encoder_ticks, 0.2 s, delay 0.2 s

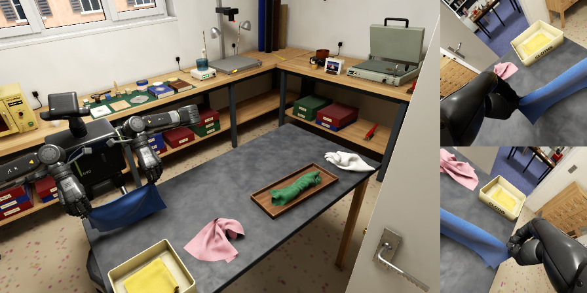R joints 127 39 -86 119 84 -89 82, 454 -95 169, -1 6 -100, 100 -1 -1, 0, tips 15 45 122, 22 54 126, 4 54 125, -13 48 122, -27 50 110. L joints 122 47 -80 121 82 -92 75, 455 143 168, 0 -5 -100, -100 0 0, 0, tips 14 -46 122, 18 -55 126, 4 -51 124, -12 -48 122, -28 -49 109. Torso joints 178. Base. Camera 1296 -66 823, -70 47 -54, 59 80 -8
3498,2493,1069,3403,2998,1030,2980,0,15,45,122,22,54,126,4,54,125,-13,48,122,-27,50,110,3439,2586,1136,3430,2980,1000,2896,0,14,-46,122,18,-55,126,4,-51,124,-12,-48,122,-28,-49,109,178,0,0,2048

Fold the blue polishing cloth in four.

3489,2486,1064,3382,2999,1033,2966,0,20,73,107,19,34,116,4,45,121,-13,48,122,-27,50,110,3429,2583,1133,3411,2981,1006,2882,0,19,-72,108,19,-35,117,4,-44,121,-12,-47,122,-28,-49,109,178,0,0,2048
